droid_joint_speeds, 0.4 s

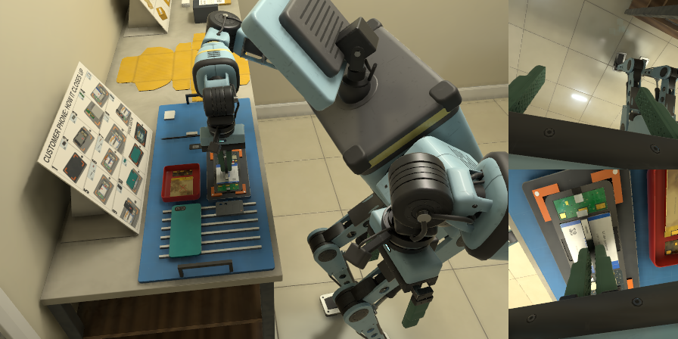R joints 143 38 -100 121 -77 84 2, 429 -135 874, 0 0 -100, 98 -19 0, 7. L joints 70 125 -5 122 133 -101 24, 279 425 1067, 0 0 -100, 0 -100 0, 110. Torso joints 289. Base. Camera 557 737 1662, -17 -72 -68, -96 27 -4

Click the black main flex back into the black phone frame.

[-0.04, 0.00, -0.04, 0.02, -0.06, -0.04, -0.01, 0.94, 0.00, 0.00, 0.00, 0.00, 0.00, 0.00, 0.00, 0.00, -0.002, 0.000, 0.000, 0.000]
